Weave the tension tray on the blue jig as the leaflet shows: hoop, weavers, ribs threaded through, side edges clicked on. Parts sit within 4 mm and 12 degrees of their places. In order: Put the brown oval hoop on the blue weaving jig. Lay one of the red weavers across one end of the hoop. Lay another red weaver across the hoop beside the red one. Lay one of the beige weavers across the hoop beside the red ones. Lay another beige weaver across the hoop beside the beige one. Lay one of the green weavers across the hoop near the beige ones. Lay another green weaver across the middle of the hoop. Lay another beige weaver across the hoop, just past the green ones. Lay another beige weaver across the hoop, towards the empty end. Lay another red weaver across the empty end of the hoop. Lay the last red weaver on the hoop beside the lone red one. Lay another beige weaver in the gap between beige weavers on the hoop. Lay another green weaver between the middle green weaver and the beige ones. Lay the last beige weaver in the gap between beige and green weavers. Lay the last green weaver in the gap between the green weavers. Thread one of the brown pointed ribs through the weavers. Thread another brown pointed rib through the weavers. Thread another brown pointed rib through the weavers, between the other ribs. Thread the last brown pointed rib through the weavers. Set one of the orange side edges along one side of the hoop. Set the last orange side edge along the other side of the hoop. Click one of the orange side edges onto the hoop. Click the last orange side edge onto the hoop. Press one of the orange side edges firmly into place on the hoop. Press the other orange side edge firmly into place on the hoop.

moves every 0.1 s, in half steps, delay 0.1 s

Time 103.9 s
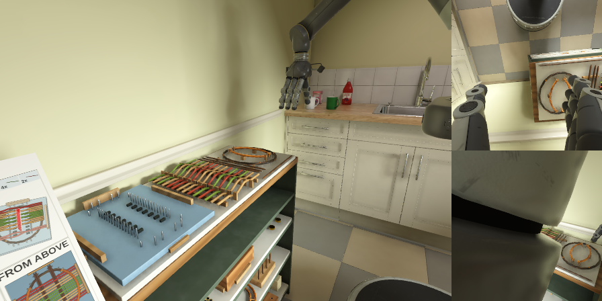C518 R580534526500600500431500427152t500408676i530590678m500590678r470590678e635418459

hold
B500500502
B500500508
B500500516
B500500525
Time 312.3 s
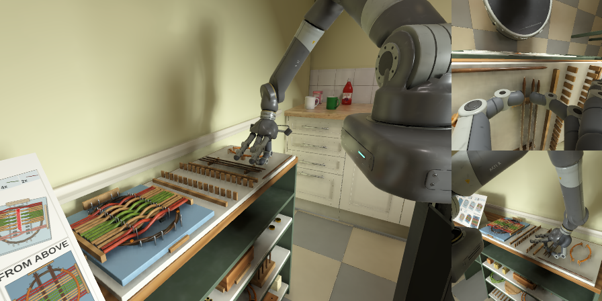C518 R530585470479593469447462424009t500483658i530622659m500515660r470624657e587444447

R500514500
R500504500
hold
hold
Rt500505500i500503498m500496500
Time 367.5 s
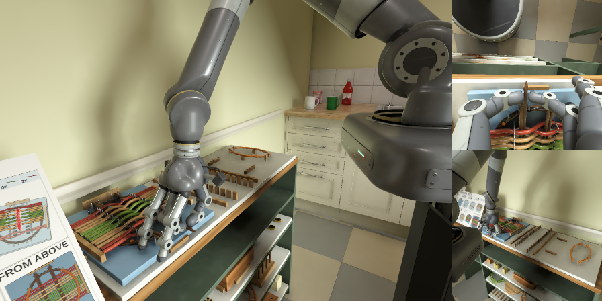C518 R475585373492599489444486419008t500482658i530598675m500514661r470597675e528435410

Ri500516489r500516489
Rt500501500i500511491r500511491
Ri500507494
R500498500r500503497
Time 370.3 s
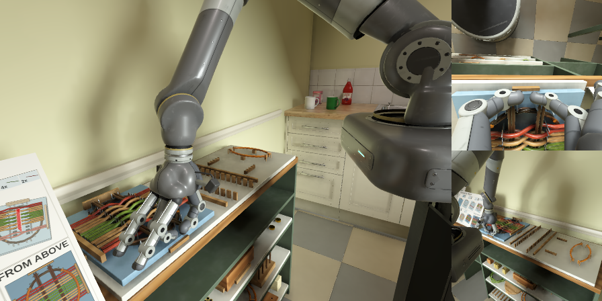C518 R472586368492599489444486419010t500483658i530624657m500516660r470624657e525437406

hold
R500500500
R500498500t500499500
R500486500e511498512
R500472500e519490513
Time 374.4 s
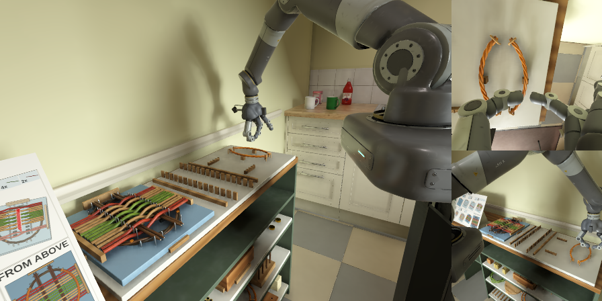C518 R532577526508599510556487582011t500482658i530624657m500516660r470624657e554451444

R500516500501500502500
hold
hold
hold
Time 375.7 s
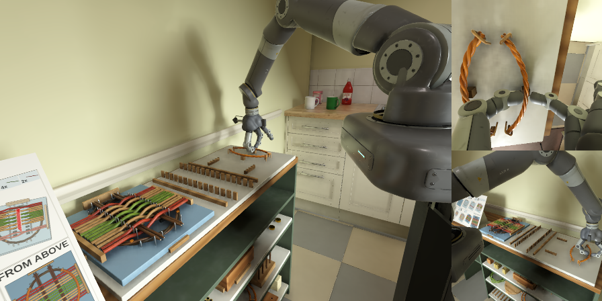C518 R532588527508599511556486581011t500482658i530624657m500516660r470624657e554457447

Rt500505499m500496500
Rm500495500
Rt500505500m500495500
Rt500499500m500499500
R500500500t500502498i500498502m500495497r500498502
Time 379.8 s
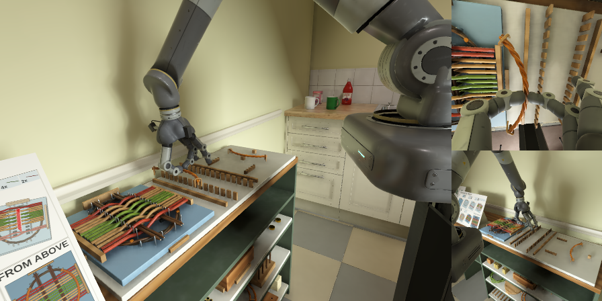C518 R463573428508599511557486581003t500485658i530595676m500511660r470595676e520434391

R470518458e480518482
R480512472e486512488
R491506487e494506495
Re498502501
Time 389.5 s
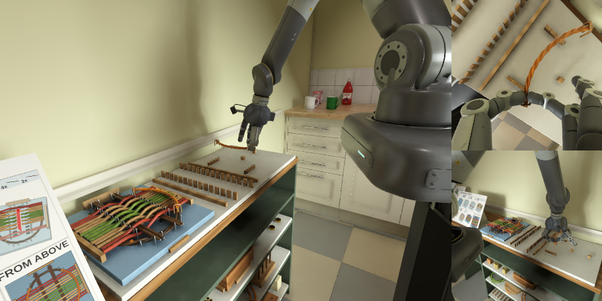C518 R522570477479597509500491600002t500486658i530595676m500511660r470605672e575423427

R439500411
R440500410
R440500410
R439498411
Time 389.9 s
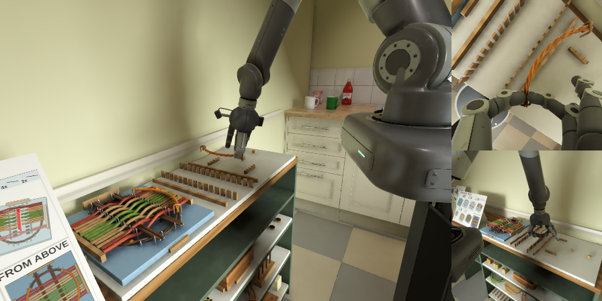C518 R507571455479597509500491600002t500486658i530595676m500511660r470602674e563420418

R440500410
R440500410
R440500410
R440500410
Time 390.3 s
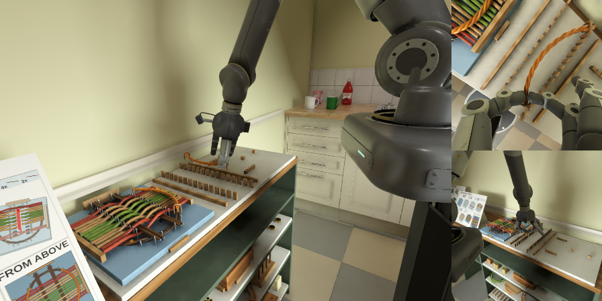C518 R493571435479597509500491600002t500486658i530595676m500511660r470602674e551418405

R440500410
R439500411
R440500410
R440500410e464508442
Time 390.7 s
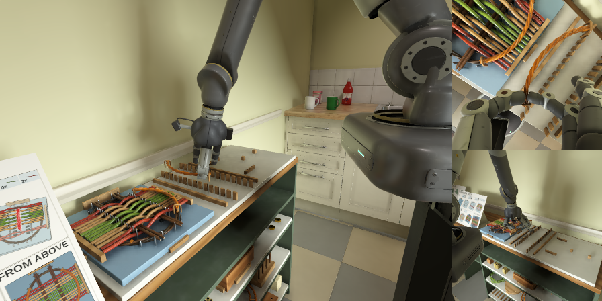C518 R482571417479597509500491600002t500486658i530595676m500511660r470602674e540418391

R440498410
R440500410
R440500410
R441502412
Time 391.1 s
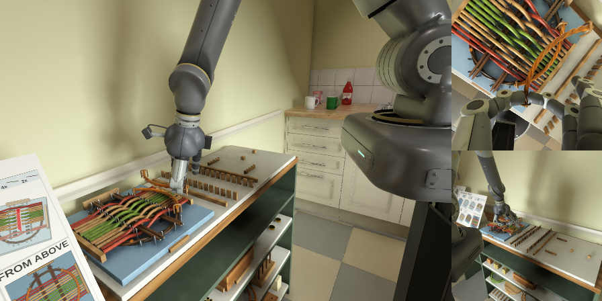C518 R468570397479597509500491600002t500486658i530595676m500511660r470602674e533420378

R441502414
R447508422
R455516434
R465518448
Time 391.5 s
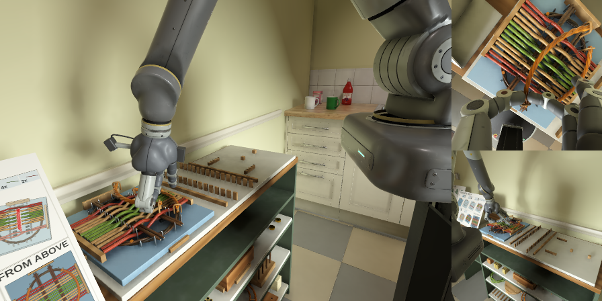C518 R454572376480597509500491600002t500486658i530595676m500511660r470602674e526424365

R474516464
R485510479
R494504492
hold
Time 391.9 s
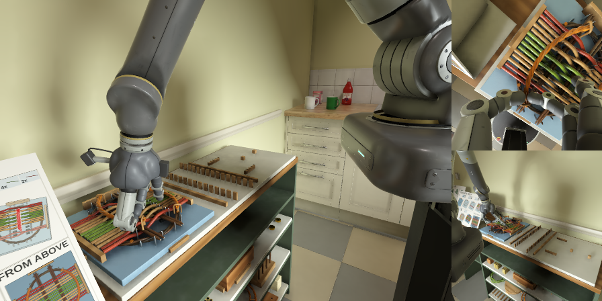C518 R448575367480597509500491600002t500486658i530595676m500511660r470602674e521429359

hold
hold
hold
Ri500509496r500504498
hold
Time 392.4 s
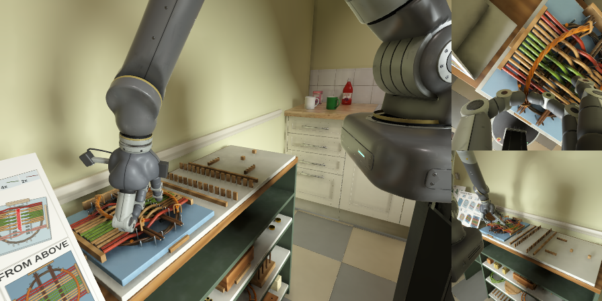C518 R448575367479597508500491600002t500486658i530595676m500511660r470602674e521429359

Ri500509495
Ri500508495r500503498
Ri500508495r500503498
Ri500508495r500504497
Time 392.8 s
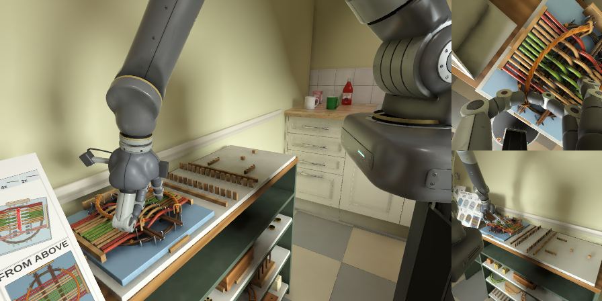C518 R448575367479597508500491600002t500486658i530606671m500511660r470606672e521429359

Ri500508494r500504497
Ri500508494r500505496
hold
hold
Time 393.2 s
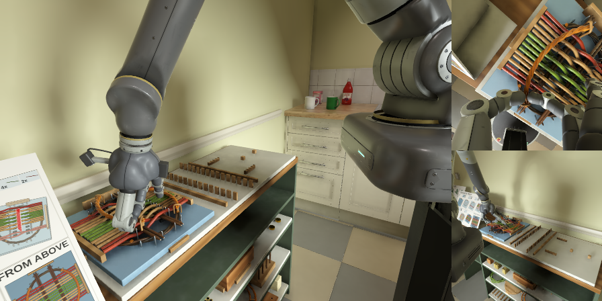C518 R448575367479597508500491600002t500486658i530616664m500511660r470611668e521429359

R492502496500498500500
R484504492500496500500
R480506490500496500500
R480508490500496500500
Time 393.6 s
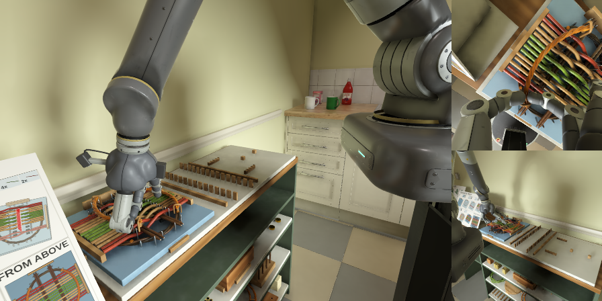C518 R446575366479597508498491600002t500486658i530619662m500511660r470613666e520430359

R483512490500496500500
R488518494
R492520496500498500500
R499520498
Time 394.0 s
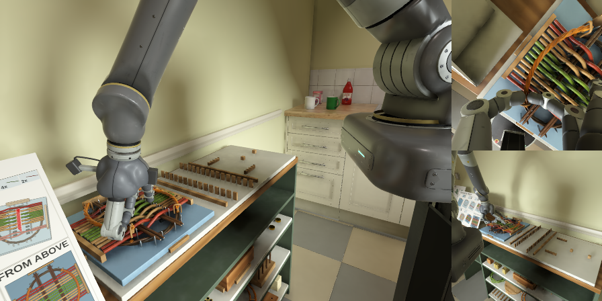C518 R443578364479597508496491600002t500486658i530619662m500511660r470613666e517433358

R500518500
R500512500
R500508500i500507494r500508494
R501506502498500501500
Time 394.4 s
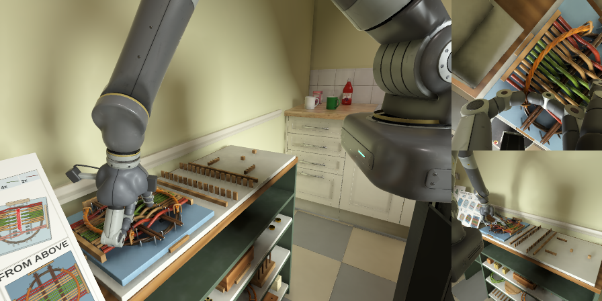C518 R442582364479597508495491599002t500486658i530619662m500511660r470615665e515435357

Rr500508494
Rr500506495
R500500500t500507496m500489494r500502498
Rt500502499m500496498r500499501
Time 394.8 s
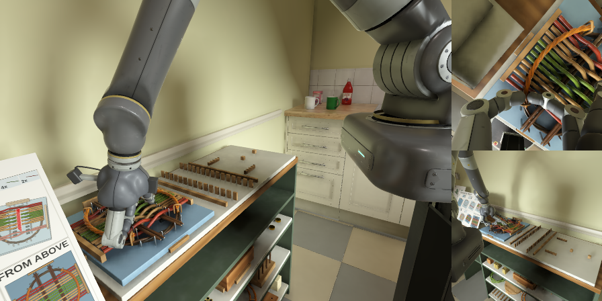C518 R442583364479597508496491600002t500486658i530625656m500511660r470624658e515435358

Rt500499500i500499501m500501500r500497503
Rt500498500m500502500
Rt500496500m500504500
Rt500496500m500504500
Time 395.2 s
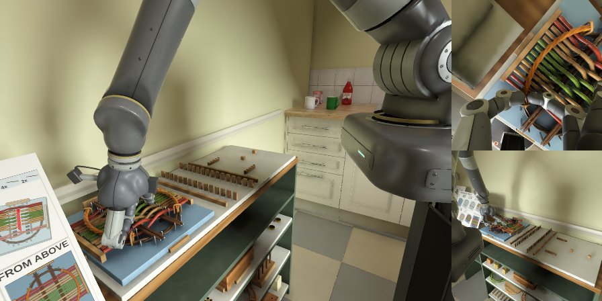C518 R442582364479597508496491600004t500485658i530625657m500512660r470622659e515435358

Rm500503500r500501499
Rm500502500
hold
Rr500501499
R500498500r500502499
R500490500e504494509
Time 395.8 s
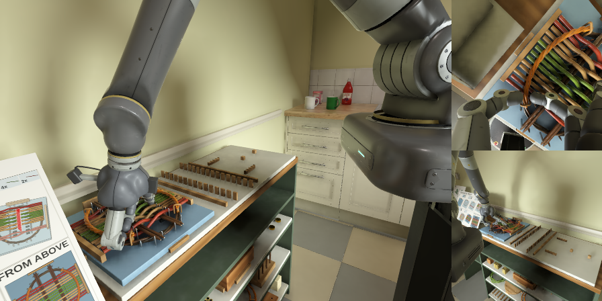C518 R442583364479597507496491600012t500481658i530624657m500516660r470623659e515435358

R501478502r500501499
R501468504
R503462505t500501500
R505466504r500503497
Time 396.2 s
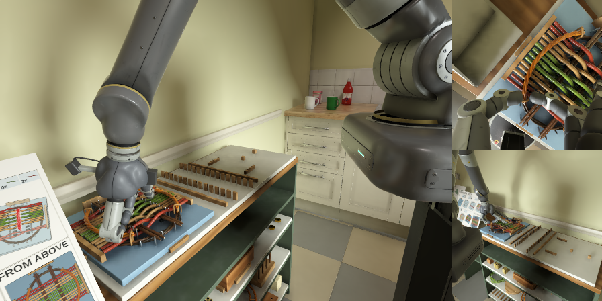C518 R442577365479597507496491600012t500481658i530624657m500516660r470622659e517433360

R502474503
R500486503
hold
R500500500
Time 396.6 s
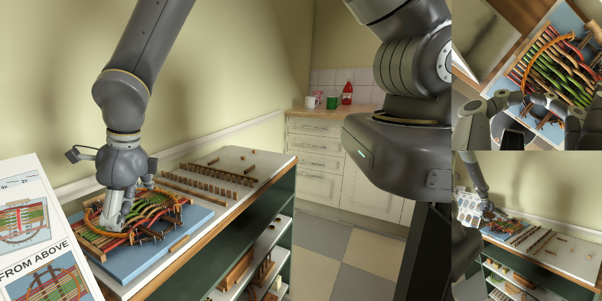C518 R443572365479597507496491600011t500482658i530624657m500516660r470622659e521429360

hold
R501500502t500496500m500504500
R500500507499496498500t500487500m500512500
R500498514499490498500t500481502m500520503
R501498522499486496500t500480509m500525516
R503498528498484494500t500474517m500525516
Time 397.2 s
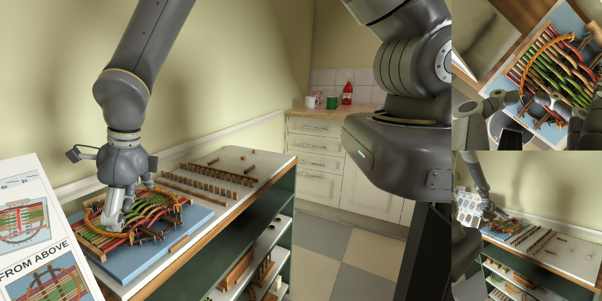C518 R443572367479598506492492599031t500472659i530624657m500527661r470622659e521429363

R503498528498482494500t500470515m500527512
R502496530498482494500t500470509m500524504
R502496530498482494500
R501496529499482496500
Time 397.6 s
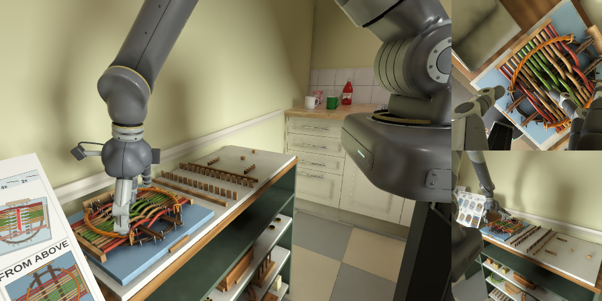C518 R443572373483599503478493597098t500439676i530624657m500560679r470622659e520429371

R501498529499482496500
R501498529500482493500
R501496529500482493500
R501496529499482496500
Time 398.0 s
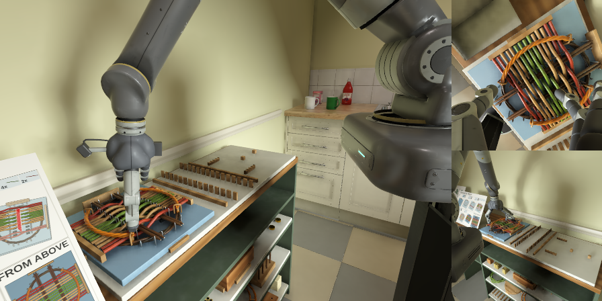C518 R444571379487599501464495593115t500430676i530624657m500568678r470622659e520431379

R503498528499482496500
R503498528501482494500
R501498529501482494500
R501496529501482494500
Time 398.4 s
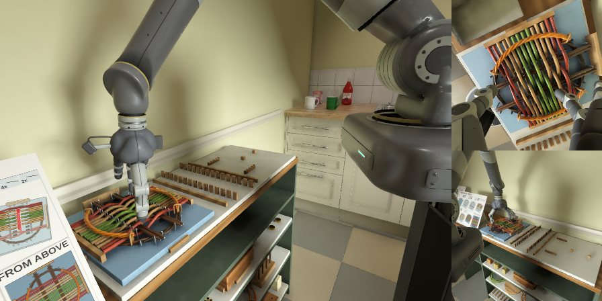C518 R444571385491600499451497587116t500429676i530624657m500568678r470622659e520432384

R502496530501482494500
R503498528501484494500
R503498528503482493500
R504498529503482493500
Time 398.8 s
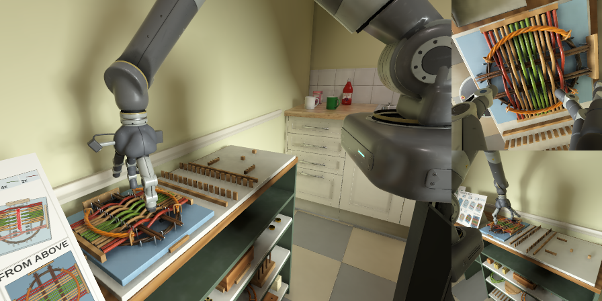C518 R444570392495600499440498580116t500429676i530624657m500568678r470622659e520433389

R502498530501482494500
R505500531500482497500
R509504533502484499500
R511508532502486499500
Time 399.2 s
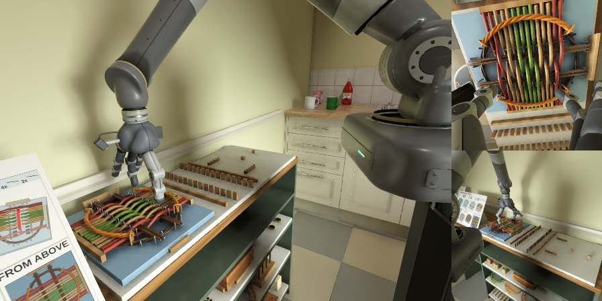C518 R445570398499600499429500570116t500429676i530624657m500568678r470622659e520435393

R511508529502488499500
R509506523500490500500
R508506519500490500500
R510506520500492500500
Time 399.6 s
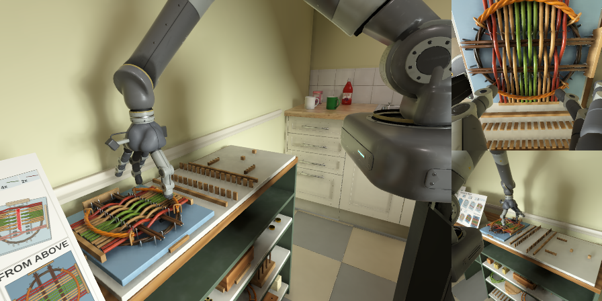C518 R448571405500600500422500563116t500429676i530624657m500568678r470622659e521436396

R508506519500492500500
R507504517500492500500
R504502509
hold
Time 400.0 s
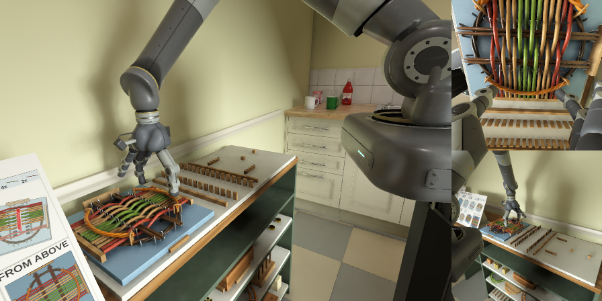C518 R449573409500600500418500557116t500429676i530624657m500568678r470622659e521436399

hold
hold
hold
R501510502e499506508
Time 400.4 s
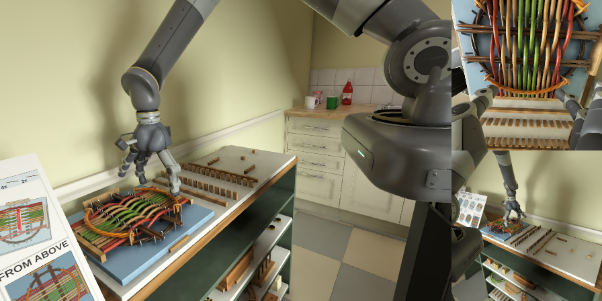C518 R450573409500600500418500557116t500429676i530624657m500568678r470622659e521436399

R503520500
R503520500
R500514500
R502510499
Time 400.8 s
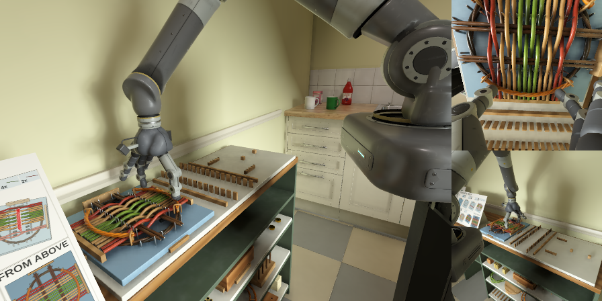C518 R450576409500600500418500557116t500429676i530624657m500568678r470622659e521438401

R502512499
R502516499499500498500
R502518499m500501500
R502520499
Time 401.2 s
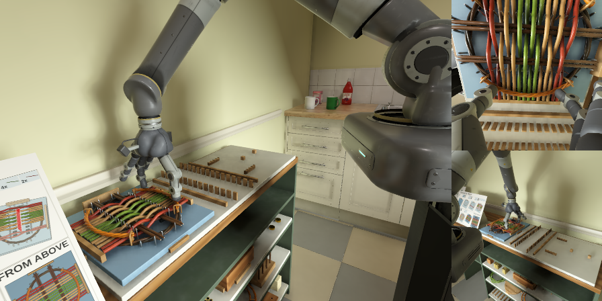C518 R450577409499600500418499557116t500429676i530624657m500568678r470622659e520438401

hold
hold
R503506498
R503494498t500501500
R502478499m500501501
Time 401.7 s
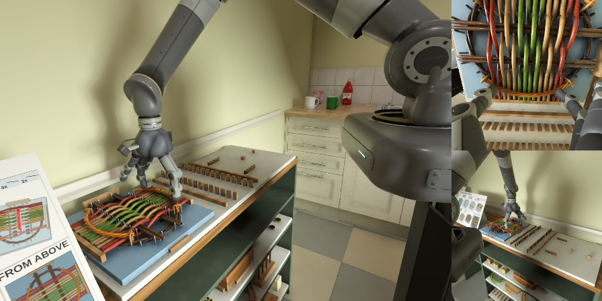C518 R450576409500600500418500557117t500429676i530624657m500569678r470622659e520438401

R498466497m500500501
R488470484497500502500m500499500
R477480467494500502500
R467492454492500503500
